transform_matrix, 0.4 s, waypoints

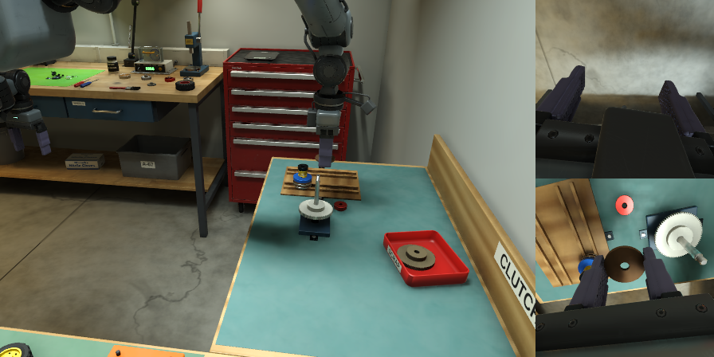R 254 -632 136, 0 0 -100, -99 -16 0, 44. L 267 286 33, 0 0 -100, 0 -100 0, 94. Base. Camera -609 -759 522, 85 27 -46, 30 -95 0
right matrix: 0.156 -0.988 0.004 0.254 -0.988 -0.156 -0.005 -0.632 0.005 -0.003 -1.000 0.136; gripper: 0.044
left matrix: 1.000 0.000 0.000 0.267 0.000 -1.000 -0.001 0.286 0.000 0.001 -1.000 0.033; gripper: 0.094
base: 0.000 0.000 0.000

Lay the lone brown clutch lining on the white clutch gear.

right matrix: 0.156 -0.988 0.000 0.173 -0.988 -0.156 0.000 -0.633 0.000 0.000 -1.000 0.160; gripper: 0.034
left matrix: 1.000 0.000 0.000 0.267 0.000 -1.000 0.000 0.287 0.000 0.000 -1.000 0.033
